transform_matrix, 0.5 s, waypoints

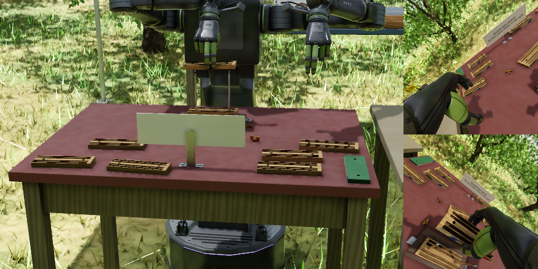R 360 8 211, 0 0 -100, 100 1 0, 51, tips 15 15 124, 24 80 125, 6 80 126, -11 43 56, -22 42 51. L 409 326 213, -1 -3 -100, -100 -1 1, 69, tips 15 -4 125, 24 -89 125, 6 -89 125, -10 -40 66, -21 -39 59. Base. Camera 2244 297 616, -93 -16 -32, -17 99 -2
right matrix: -0.010 1.000 0.000 0.360 1.000 0.010 0.001 0.008 0.001 0.000 -1.000 0.211; gripper: 0.051; thumb: 0.015 0.015 0.124; index: 0.024 0.080 0.125; middle: 0.006 0.080 0.126; ring: -0.011 0.043 0.056; little: -0.022 0.042 0.051
left matrix: 0.005 -1.000 -0.007 0.409 -1.000 -0.005 -0.026 0.326 0.026 0.007 -1.000 0.213; gripper: 0.069; thumb: 0.015 -0.004 0.125; index: 0.024 -0.089 0.125; middle: 0.006 -0.089 0.125; ring: -0.010 -0.040 0.066; little: -0.021 -0.039 0.059
base: 0.000 0.000 0.000

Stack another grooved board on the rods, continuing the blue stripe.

right matrix: -0.019 1.000 0.003 0.316 1.000 0.019 -0.019 0.006 -0.019 0.002 -1.000 0.203; gripper: 0.036; thumb: 0.017 0.037 0.120; index: 0.023 0.070 0.124; middle: 0.006 0.069 0.123; little: -0.021 0.041 0.051
left matrix: 0.005 -1.000 -0.007 0.409 -1.000 -0.005 -0.026 0.326 0.026 0.007 -1.000 0.214; gripper: 0.070; middle: 0.006 -0.090 0.125
